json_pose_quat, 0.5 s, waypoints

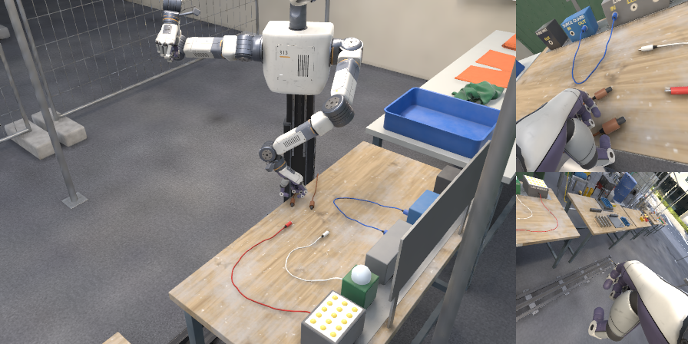R 318 -460 528, 0 0 -100, 100 0 0, 20, tips 17 22 106, 17 71 108, 6 44 75, -10 40 66, -22 39 59. L 479 47 21, 18 0 -98, 3 -100 0, 19, tips 16 -23 106, 17 -71 108, 6 -43 74, -10 -40 66, -22 -39 60. Base. Camera 1982 254 1221, -80 -19 -57, -20 98 -3
{"right": {"position": [0.318, -0.460, 0.528], "rotation": [0.000, 0.707, 0.707, 0.000], "gripper": 0.020, "thumb": [0.017, 0.022, 0.106], "index": [0.017, 0.071, 0.108], "middle": [0.006, 0.044, 0.075], "ring": [-0.010, 0.040, 0.066], "little": [-0.022, 0.039, 0.059]}, "left": {"position": [0.479, 0.047, 0.021], "rotation": [0.001, -0.996, -0.014, -0.090], "gripper": 0.019, "thumb": [0.016, -0.023, 0.106], "index": [0.017, -0.071, 0.108], "middle": [0.006, -0.043, 0.074], "ring": [-0.010, -0.040, 0.066], "little": [-0.022, -0.039, 0.060]}, "base": [0.000, 0.000, 0.000]}

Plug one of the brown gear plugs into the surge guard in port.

{"right": {"position": [0.318, -0.461, 0.528], "ring": [-0.010, 0.041, 0.066]}, "left": {"position": [0.487, 0.049, -0.002], "rotation": [0.000, -0.996, -0.014, -0.091], "gripper": 0.020, "middle": [0.007, -0.043, 0.074], "ring": [-0.010, -0.041, 0.067], "little": [-0.021, -0.039, 0.060]}}
